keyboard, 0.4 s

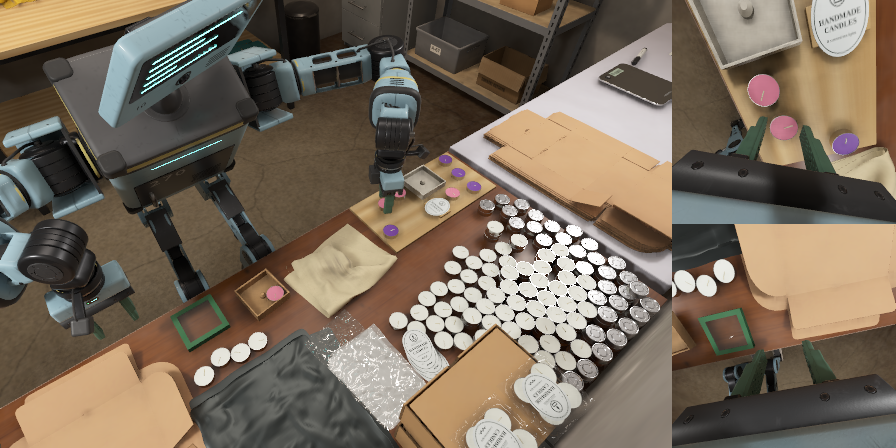R -404 668 351, -1 100 0, -80 -1 -60, 50. L 113 760 731, 0 100 0, 13 0 -99, 46. Base. Camera 789, -1 76 65, 100 2 0

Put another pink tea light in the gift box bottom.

L> x5
